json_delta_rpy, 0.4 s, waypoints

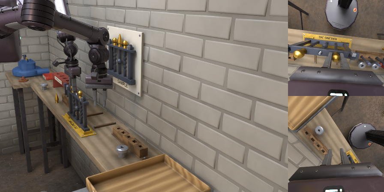R 431 -340 1040, 0 1 -100, -94 35 1, 26. L 372 17 1009, -1 0 -100, -20 98 0, 25. Base. Camera 160 -1477 1458, 37 88 -31, 93 -38 3

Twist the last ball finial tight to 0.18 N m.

{"right": {"position": {"x": -0.4, "y": -0.2, "z": 0.1}, "rotation": {"roll": -0.1, "pitch": 0.0, "yaw": 0.0}}, "left": {"position": {"x": 0.1, "y": 0.0, "z": 0.4}, "rotation": {"roll": 0.0, "pitch": -0.4, "yaw": 0.0}, "grip": 0.32}, "base": {"forward": -0.1, "left": 0.0, "turn_left": 0.0}}
